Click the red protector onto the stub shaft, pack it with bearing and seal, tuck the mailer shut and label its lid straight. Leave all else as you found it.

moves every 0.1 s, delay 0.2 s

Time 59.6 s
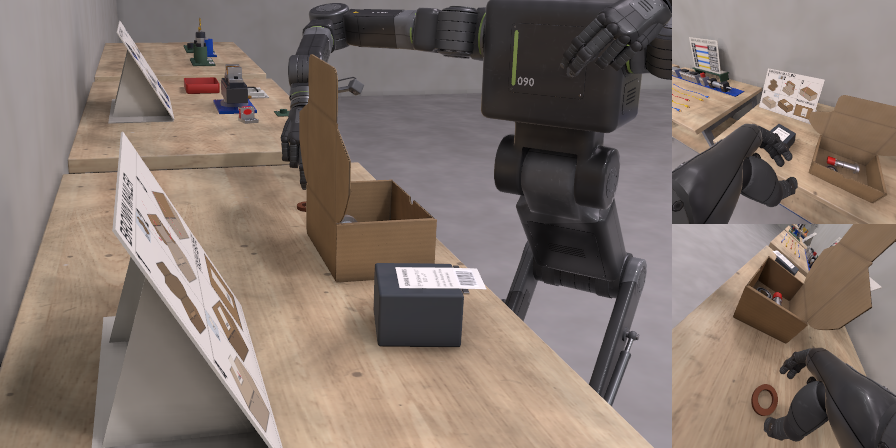C518 R487607662500600500495500400066t515506624i524586625m507587625r490540566l478539559e496541761 L588537568449578536557500582022t515472624i524435625m506435625r490460566l478461560e685553577

R501509500t500501500i500499500m500499500
R501518500t500506500i500497500m500497500r500500499l501500499
R501523500t500502500i500499500m500498500r501500500l501500500
R501523500t500504500i500497500m500498500r500500499
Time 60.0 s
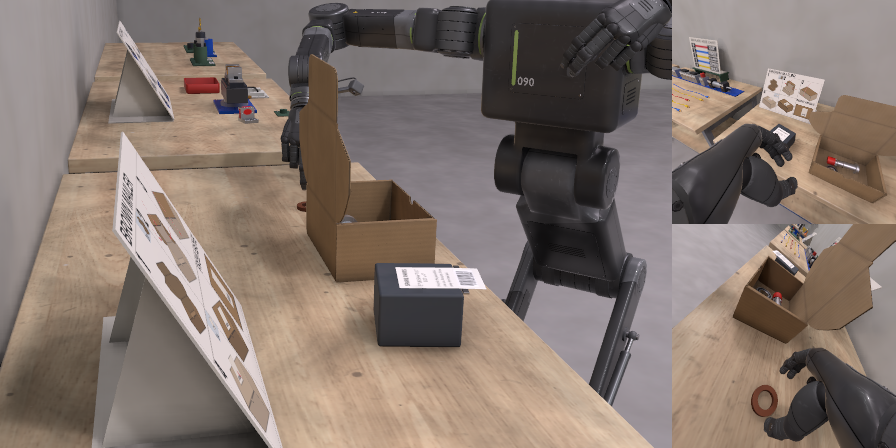C518 R487608662500600500495500400065t515507624i524586625m507587625r490540566l478539559e496541761 L588537568449578536557500582022t515472624i524435625m506435625r490460566l478461560e685553577

R501519500t500499500i500501500r500500501
R500515500
R500508500i500501500
hold
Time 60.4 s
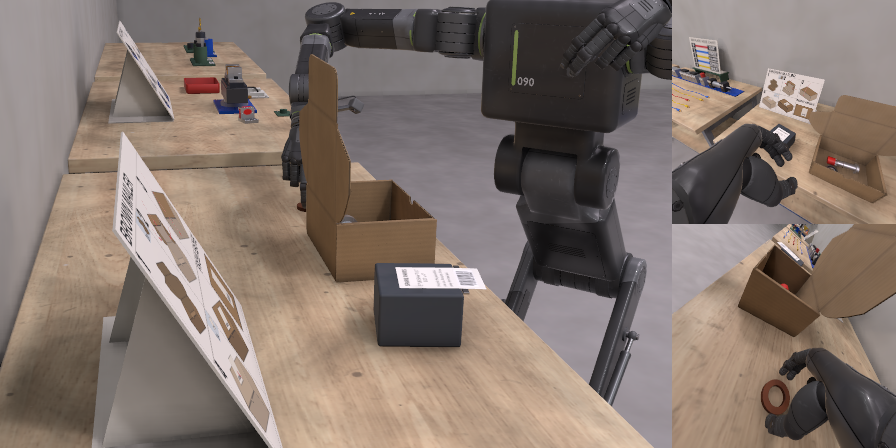C518 R487617662500600500495500400059t515510624i524584625m507585625r490540566l479539559e495542758 L588537568449578536557500582022t515472624i524435625m506435625r490460566l478461560e685553577

Rm500501500
Rt500503500i500497500m500498500
Rt500508500i500491500m500492500
Rt500512500i500488500m500488500
